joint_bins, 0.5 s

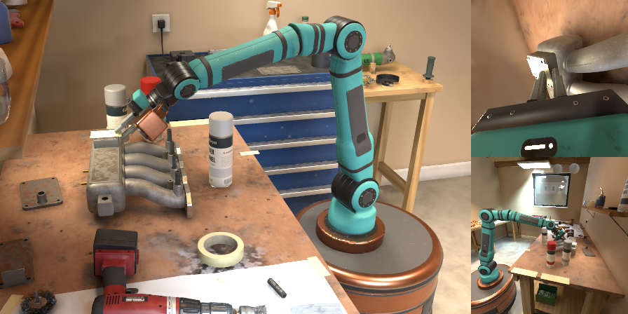R joints -18 9 93 -24 31 -58, 884 211 1005, 77 2 -64, -64 -2 -77, 13. Base. Camera 819 1645 1614, -16 -88 -44, -99 17 2

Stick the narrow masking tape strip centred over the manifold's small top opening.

127 108 139 138 136 126 29 128 128 128
